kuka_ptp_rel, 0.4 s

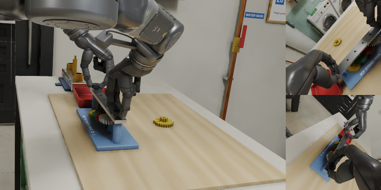R joints 103 45 -110 98 128 -55 -60, 437 -122 100, 0 -1 -100, -13 99 -1, 18, tips 15 31 124, 24 63 125, 6 65 125, -10 40 61, -21 40 55. L joints 117 38 -124 124 57 -54 83, 439 103 100, -1 1 -100, -96 28 1, 18, tips 16 -31 124, 24 -63 125, 6 -64 125, -10 -41 61, -21 -40 55. Torso joints 299. Base. Camera 194 -827 355, 37 89 -28, 93 -36 10

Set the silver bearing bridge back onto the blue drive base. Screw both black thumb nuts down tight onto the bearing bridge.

R: PTP_REL {A1 12.84, A2 0.65, A3 -15.33, A4 12.48, A5 -20.95, A6 19.72, A7 45.44}
R: GRIP(3.4)
R: SET_thumb({thumb_x 0.2, thumb_y 1.7, thumb_z -0.9})
R: SET_index({index_x -0.8, index_y -0.8, index_z -1.4})
R: SET_middle({middle_x 0.4, middle_y -0.9, middle_z -1.2})
R: SET_ring({ring_x 0.1, ring_y 1.0, ring_z -2.4})
R: SET_little({little_x -0.7, little_y -0.2, little_z -2.1})
L: PTP_REL {A1 4.05, A2 2.24, A3 -6.93, A4 -6.60, A5 25.60, A6 22.12, A7 -49.58}
L: GRIP(2.9)
L: SET_ring({ring_x 0.1, ring_y 0.1, ring_z -2.7})
L: SET_little({little_x -0.3, little_y -1.0, little_z -1.9})
SET_torso({t1 -0.8})
